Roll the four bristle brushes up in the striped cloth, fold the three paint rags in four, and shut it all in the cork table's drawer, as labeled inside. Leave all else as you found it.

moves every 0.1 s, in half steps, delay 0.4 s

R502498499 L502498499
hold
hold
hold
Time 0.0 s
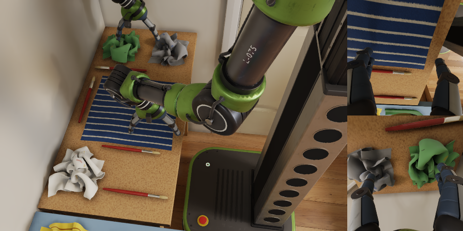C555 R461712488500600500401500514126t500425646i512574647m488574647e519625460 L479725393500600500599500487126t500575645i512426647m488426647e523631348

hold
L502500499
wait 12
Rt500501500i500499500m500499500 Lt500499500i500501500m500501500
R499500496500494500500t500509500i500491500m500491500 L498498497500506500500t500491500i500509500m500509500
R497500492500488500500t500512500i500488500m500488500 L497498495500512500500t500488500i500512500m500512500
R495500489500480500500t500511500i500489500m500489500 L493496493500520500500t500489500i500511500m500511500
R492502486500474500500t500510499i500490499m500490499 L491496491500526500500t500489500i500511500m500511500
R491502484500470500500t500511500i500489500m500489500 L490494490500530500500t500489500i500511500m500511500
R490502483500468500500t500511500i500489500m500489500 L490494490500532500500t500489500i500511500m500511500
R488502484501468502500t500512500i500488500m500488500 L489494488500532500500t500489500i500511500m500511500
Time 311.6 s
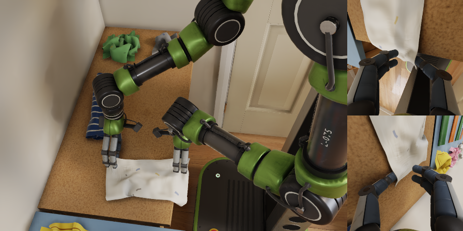C555 R448727367491574434490433427034t500474645i512526647m488524646e526639419 L500727364495594466513534593037t500529646i512475647m488475647e562645310

R504474519 L504476517504500499500
R505466524503500500500t500501500 L504466519507500500500
R507460527 L507460520510500503500
R506450530506500501500 L506450523513502505500
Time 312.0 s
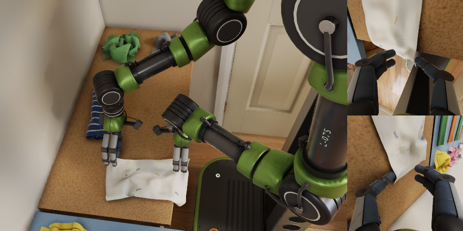C555 R449725369491574434490433426041t500470645i512528646m488528647e527639420 L501725365495594466513534593041t500530645i512472647m488472647e561645310

R506444533506500501500 L506444523517502507500
R507442534504500499500 L506442523519504509500
R505444535 L507444520519502509500
R506454530 L504454517516502506500
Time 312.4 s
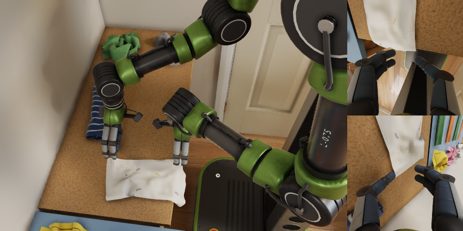C555 R449720372491575435490434426040t500471645i512528646m488528647e530641422 L501720368495595470513530594041t500530645i512472647m488472647e562645309

R505466524 L503466510
R503478515 L502480506506500501500
L502490503503500500500
hold
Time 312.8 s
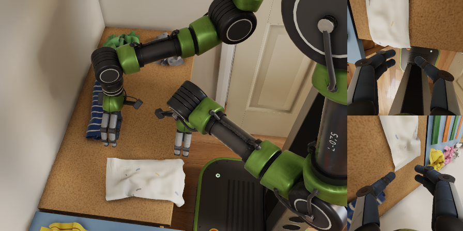C555 R450711378491577436489436424040t500471645i512528646m488528647e535642424 L502711372490598480513521597041t500530645i512472647m488472647e565644306

hold
hold
hold
hold
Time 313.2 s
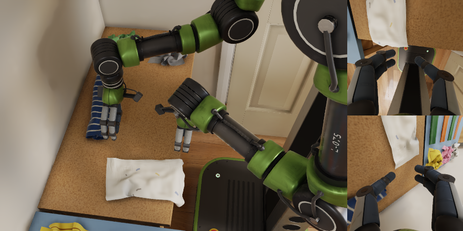C555 R450707380491577436489436424040t500471645i512528646m488528647e536643426 L502708373489598484514517598041t500530645i512472647m488472647e566643304

hold
B499501500
B492505500
B480513500
B467522500
B458529500
B454532500
L504498495 B455532500
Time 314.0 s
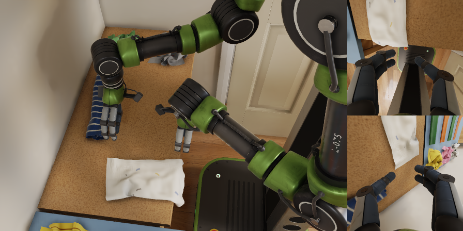C555 R451708379491576436489435424040t500471645i512528646m488528647e540643423 L503708372490598484514518597041t500530645i512472647m488472647e570643301

B460528500
B469521500
B482512500
hold
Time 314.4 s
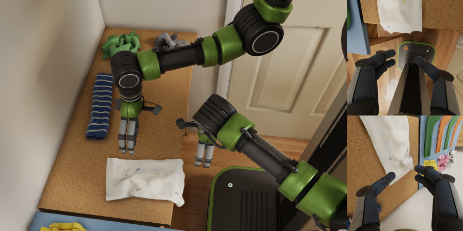C555 R467707366491577436490436424040t500471645i512528646m488528647e553643411 L518707359489598484514518598041t500530645i512472647m488472647e582643289

hold
hold
hold
hold
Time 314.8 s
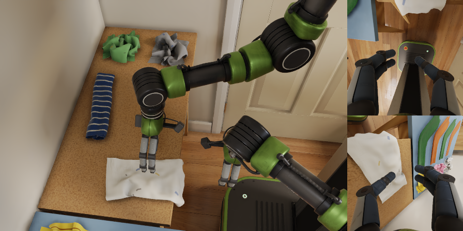C555 R479707354491577437490436424040t500471645i512528646m488528647e564643400 L531707347489598484513517598041t500530645i512472647m488472647e594643279

hold
hold
hold
hold
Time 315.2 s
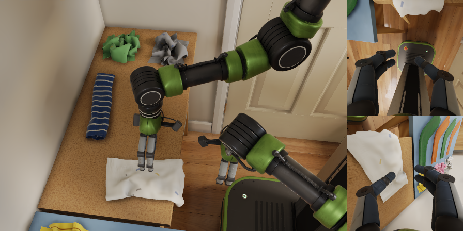C555 R477708356491576436489436424040t500471645i512528646m488528647e564643400 L529708348490598484514518598041t500530645i512472647m488472647e594643279

hold
hold
hold
hold
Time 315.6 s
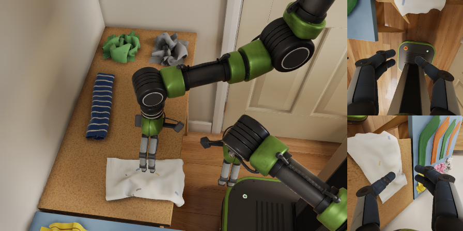C555 R479707355491577436490436424040t500471645i512528646m488528647e564643400 L530707347489598484514517598041t500530645i512472647m488472647e594643279

R510500503499504498500t500498500i500503500m500503500 L500500497500506503500t500502500i500498500m500498500
R517502507496510498500 L497504492497514507500
R529504514495518496500i500502500 L494506487498526511500i500498500
R538504519492524496500m500501500 L492508481497536517500
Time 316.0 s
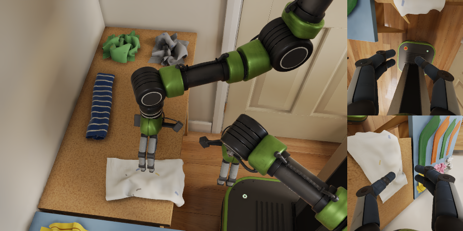C555 R478707355491577436489436424040t500471645i512528646m488528647e564643400 L530707348489598484514517598041t500530645i512472647m488472647e594643279

R545504522492528496500 L489510478497542520500m500499500
R548504523491530494500 L488510476497544520500
R549506521491530494500 L488512476497544520500
R549506521491530494500 L488512476495544521500
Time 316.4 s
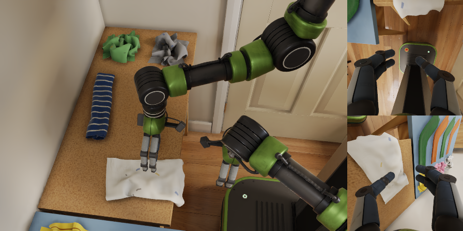C555 R480708356489576436485435426044t500469645i512530647m488530647e567644401 L529708347486598484519519596044t500531645i512470647m488470647e595643278

R548506520491530494500 L488512476495544521500
R548506520493530493500 L487512478495544521500
R549506521493530493500 L488512476497544520500
R549506521491530494500 L487514478497544520500
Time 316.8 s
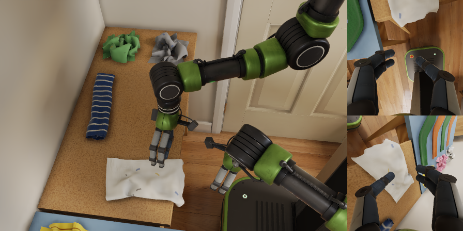C555 R487708359481573435472432432045t500469645i512530647m488530647e576646404 L527710343472595488539523589044t500531645i512470647m488470647e598642277

R547506521491530494500 L486516480497544520500
R543508519491530494500 L486518483495544521500
R539510514491530494500 L487520485495544521500
R535514512491530494500 L485520486498544521500
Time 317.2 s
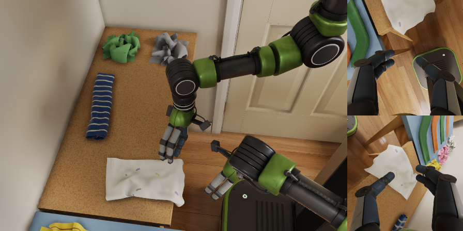C555 R495710363472571435458431441045t500469645i512530647m488530647e586647407 L524712339459591494557531576045t500531645i512470647m488470647e602640276

R533518509490530497500 L483522490498542521500
R532522507490530497500 L484524492501542522500
R530528504490530500500 L485524496501544522500
R526534499490530500500 L484526499501544522500
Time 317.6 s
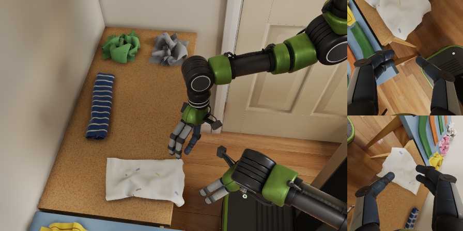C555 R501711366464569437447429453045t500469645i512530647m488530647e596647408 L521715337449586504570539560045t500531645i512470647m488470647e606639276

R521538495491532501500 L483528500499544523500
R519540492490532500500 L481532501499544523500
R516540491490530500500 L481532501501544522500
R516540491490530500500 L480532502501544522500
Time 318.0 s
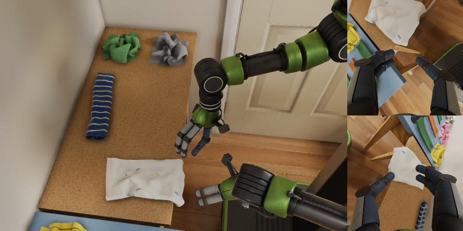C555 R506714367455567441439428466045t500469645i512530647m488530647e603646410 L518718335441579517577548542045t500531645i512470647m488470647e609639279

R514540492491530501500 L480532502501542522500
R513540491490530503500 L480532502501542522500
R514540492490530503500 L478532503501542522500
R513538491491530501500 L480532502501542522500
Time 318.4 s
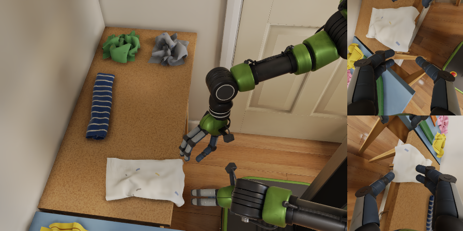C555 R509721366445563446434427481045t500469645i512530647m488530647e608645412 L515723336438571532578558523045t500531645i512470647m488470647e609639284

R513534491491526501500 L482528503501538519500
R510526493493520500500 L488522501500530514500
R508516497 L493512500499518508500
R504506499497506500500 L497506500
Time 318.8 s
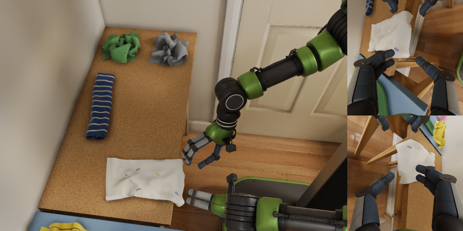C555 R511727365436560453433426497045t500469645i512530647m488530647e610645413 L511728337439564547574567505045t500531645i512470647m488470647e606641290

R502502499
L500500500
hold
hold
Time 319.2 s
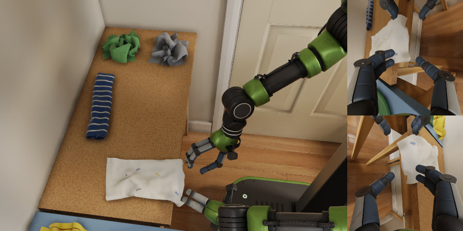C555 R512732364430558459434426509045t500469645i512530647m488530647e610644415 L509732337443558558567574492045t500531645i512470647m488470647e602643293

hold
hold
R499500498 L498500501
hold
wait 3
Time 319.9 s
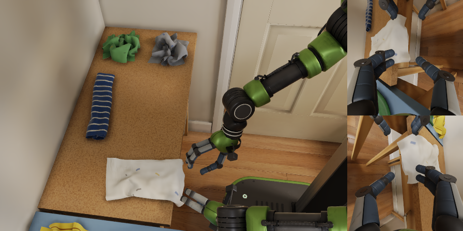C555 R512732364430558459434426509045t500469645i512530647m488530647e610645415 L509732337443558558567574491045t500531645i512470647m488470647e602643293

R502500499501500504500t500491500i500509500m500508500 L500500500501502504500t500508500i500492500m500492500
R499502498500498507500t500485500i500515500m500515500 L498502501503502508500t500517500i500483500m500483500
R498506497499496513500 L498506504504504512500t500516500i500483500m500484500
R495510496500496517500 L498510504506504515500t500511500
R494510495499496520500m500503500 L496510505505504518500
R494510495501496522500 L495512503507504520500
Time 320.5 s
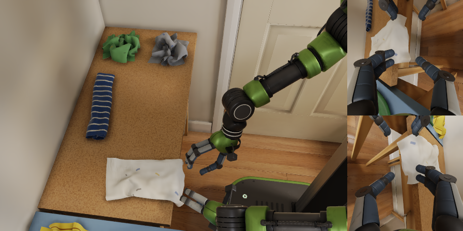C555 R512732363429557459434425509052t500465645i512534647m488534647e610645415 L508732337443558559566575491051t500535646i512467647m488466647e601643293

R495510493501496522500 L493512505505504521500
R495512493501494522500 L493512505505506521500m500499500
R493512493501494522500 L495512506505506521500
R491510494501494522500 L493512505505506521500
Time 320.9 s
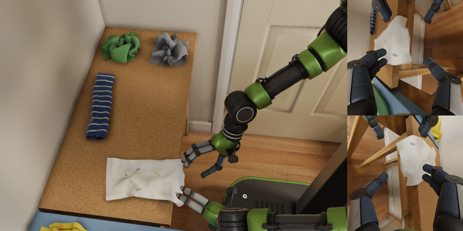C555 R511734363425551458441419508074t500454645i512545647m488545647e609645415 L508734338440551562559580492079t500549646i512452647m488453647e601643294

R489510495501496522500 L493512505507504520500
R489510495501496522500 L491512504507504520500
R486508498499496523500 L491510504507504520500
R482508498501496522500 L486508505505504521500
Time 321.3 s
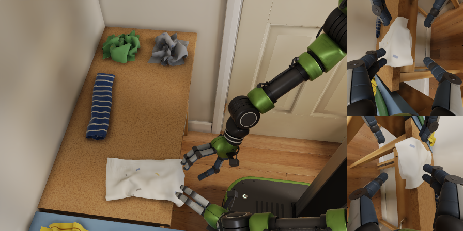C555 R510735362421542456450414506074t500454645i512545647m488545647e608645415 L506735339437543564550586492079t500549646i512452647m488453647e600644294

R471506504501496519500 L476508505504504519500
R459504504502498516500 L463506507503502518500
R449502507502500516500 L451504507502500516500
R444500508502500513500 L449502507500500514500
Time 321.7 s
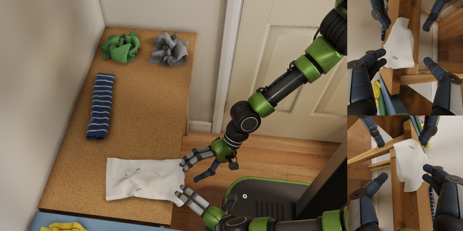C555 R508737361418533454461408505074t500454645i512545647m488545647e606645415 L505737340434533568540591495080t500549646i512452647m488452647e597644295

R513498498500500497500 L500500503501500502500
hold
hold
hold
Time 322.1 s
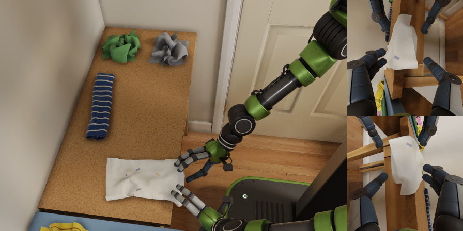C555 R502737361415524452470405504074t500454645i512545647m488545647e601646412 L501738340432527569533594495080t500549646i512452647m488452647e594645296

hold
R500500500500498500500
R498500501498496501500 L500500500498494501500
R498500501497492502500 L501500502497488502500
